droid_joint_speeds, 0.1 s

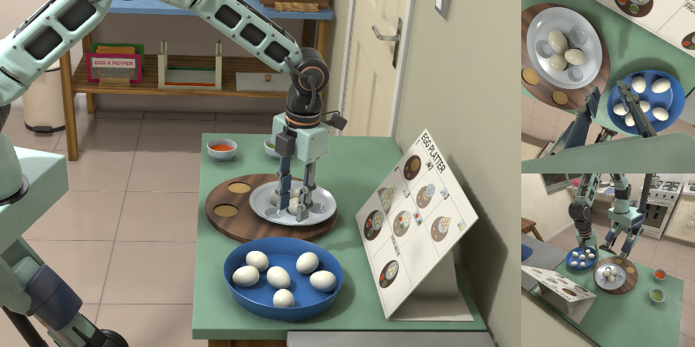R joints -22 41 2 85 2 55 -36, 540 237 104, -3 4 -100, 85 -52 -5, 40. Torso joints 262. Camera 764 -946 819, -21 85 -48, 96 26 5

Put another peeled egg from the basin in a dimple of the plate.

[0.49, -0.05, -0.01, 0.16, 0.06, 0.01, -0.42, 0.71, 0.000]
